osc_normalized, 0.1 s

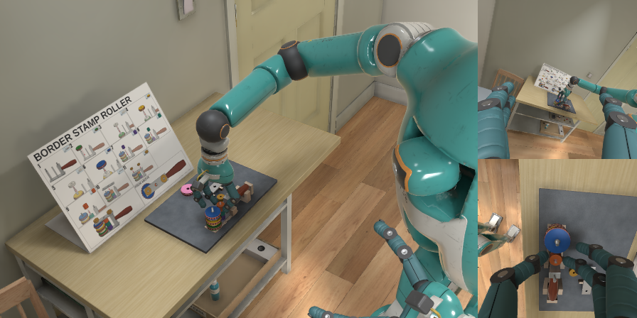R 412 -386 62, 2 -3 -100, 63 -77 3, 31, tips 0 -22 144, 12 36 146, -12 16 146. L 389 162 392, 38 -92 -7, -83 -37 43, 126, tips 0 75 145, 12 -74 147, -12 -74 147. Base. Camera 689 583 993, -26 -74 -62, -93 37 -5

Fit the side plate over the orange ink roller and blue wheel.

[0.000, 0.000, 0.000, 0.000, 0.000, 0.000, 0.43, 0.000, 0.000, 0.000, 0.000, 0.000, 0.000, 0.000, 0.010, 0.003, 0.000, 0.000, 0.000, 0.000, 0.000, 0.000, -1.00, 0.000, 0.000, 0.000, 0.000, 0.000, 0.000, 0.000, 0.000, 0.000, 0.000, 0.000, 0.000]
